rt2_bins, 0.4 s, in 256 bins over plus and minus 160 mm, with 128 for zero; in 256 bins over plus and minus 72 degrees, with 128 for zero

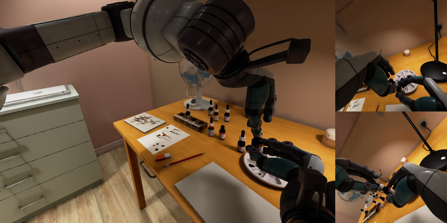R 668 -117 148, 34 93 -15, 93 -35 -5, 19, tips 21 36 153, 34 75 154, 9 76 154. L 670 -100 222, 21 -10 -97, -95 -24 -19, 31, tips 22 -33 153, 34 -84 155, 9 -84 155. Base. Camera 306 -256 410, 50 77 -40, 82 -57 -7

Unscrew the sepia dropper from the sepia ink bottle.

0 128 128 128 128 128 128 247 128 128 128 128 128 128 128 128 128 128 128 132 128 128 128 188 128 128 128 128 128 128 128 128 128 128 128 128
